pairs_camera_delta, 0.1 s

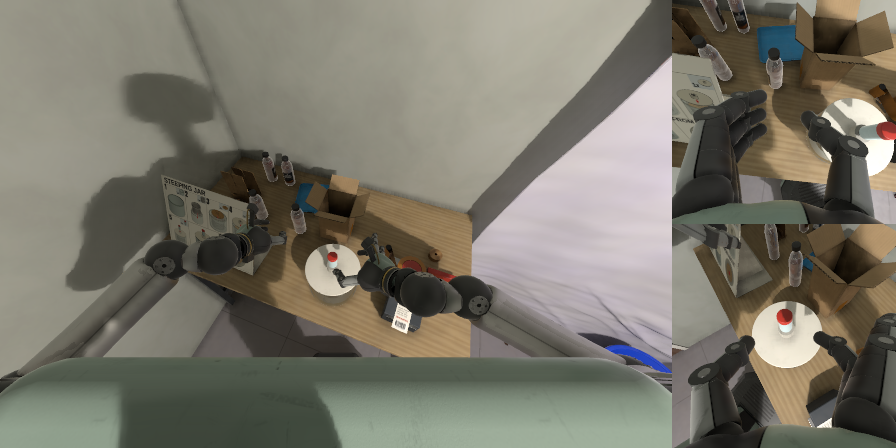R 39 104 602, -50 -9 86, 76 -53 38, 69, tips 0 -44 145, 23 100 131, 0 42 146, -23 102 129. L -190 24 673, 20 -16 97, 96 24 -16, 40, tips 0 29 145, 23 -28 146, 0 -28 146, -23 -28 147. Base. Head 0 54. Camera 850, 0 -58 -81

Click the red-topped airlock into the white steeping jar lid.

done
